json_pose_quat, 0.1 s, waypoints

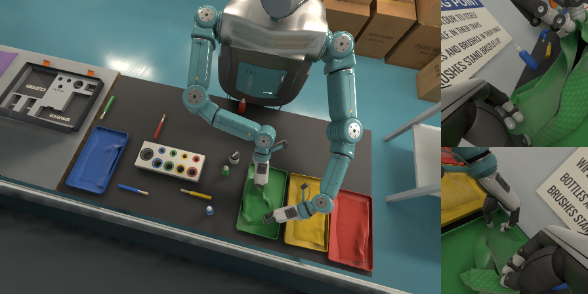R 538 90 91, 0 0 -100, 99 13 0, 0, tips 16 39 125, 21 52 126, 4 48 126. L 662 172 26, 17 -31 -94, -49 80 -35, 20, tips 14 -29 125, 21 -64 125, 4 -64 125. Base. Camera 805 -18 1003, -38 -8 -92, -24 97 2
{"right": {"position": [0.538, 0.090, 0.091], "rotation": [0.001, 0.658, 0.753, 0.000], "gripper": 0.000, "thumb": [0.016, 0.039, 0.125], "index": [0.021, 0.052, 0.126], "middle": [0.004, 0.048, 0.126]}, "left": {"position": [0.662, 0.172, 0.026], "rotation": [0.042, -0.268, 0.947, -0.174], "gripper": 0.020, "thumb": [0.014, -0.029, 0.125], "index": [0.021, -0.064, 0.125], "middle": [0.004, -0.064, 0.125]}, "base": [0.000, 0.000, 0.000]}

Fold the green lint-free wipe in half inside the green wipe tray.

{"right": {"position": [0.532, 0.088, 0.092], "rotation": [0.001, 0.658, 0.753, -0.001], "thumb": [0.016, 0.050, 0.123], "index": [0.021, 0.045, 0.124], "middle": [0.004, 0.044, 0.124]}, "left": {"position": [0.662, 0.172, 0.023], "rotation": [0.042, -0.267, 0.947, -0.173], "gripper": 0.024, "thumb": [0.013, -0.025, 0.125], "index": [0.021, -0.064, 0.126]}, "base": [0.000, 0.001, 0.001]}
